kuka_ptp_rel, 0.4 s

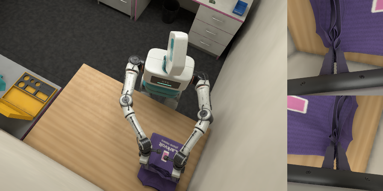R joints 90 0 -84 41 81 -69 -43, 689 20 907, 36 21 -91, 93 -12 34, 6. L joints 105 12 -125 43 107 -65 -67, 721 217 911, 36 13 -92, -93 12 -34, 7. Torso joints 297. Base. Camera 888 -81 2456, -41 -3 -91, -24 97 8

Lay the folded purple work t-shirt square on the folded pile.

R: PTP_REL {A1 -0.97, A2 0.34, A3 -0.69, A4 0.65, A5 -1.71, A6 2.35, A7 0.49}
R: GRIP(4.4)
L: PTP_REL {A1 -1.35, A2 -0.43, A3 -0.05, A4 -0.83, A5 -1.12, A6 2.17, A7 0.54}
L: GRIP(6.2)
